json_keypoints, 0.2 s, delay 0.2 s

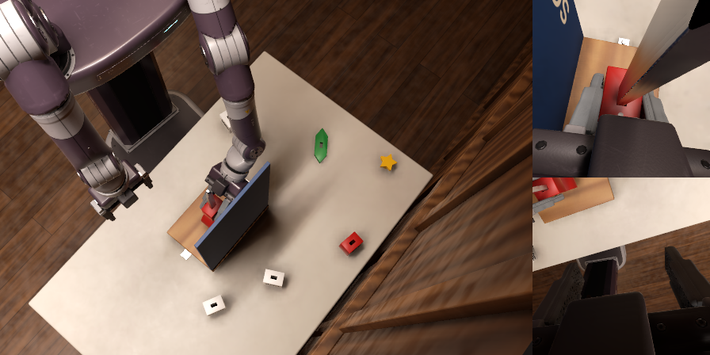R 360 -248 356, 0 0 -100, 0 -100 0, 94. L 448 -108 124, 10 -69 -71, -99 -13 -1, 40. Base. Camera 775 -249 1487, -21 21 -96, 69 72 1
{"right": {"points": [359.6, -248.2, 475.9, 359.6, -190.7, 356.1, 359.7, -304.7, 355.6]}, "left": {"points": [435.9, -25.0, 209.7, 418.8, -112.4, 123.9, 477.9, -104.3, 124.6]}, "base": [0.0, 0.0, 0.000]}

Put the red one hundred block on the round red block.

{"right": {"points": [359.1, -248.2, 476.0, 359.1, -190.6, 356.2, 359.2, -304.6, 355.7]}, "left": {"points": [433.9, -24.0, 194.7, 409.2, -112.3, 108.8, 483.1, -102.3, 109.6]}}
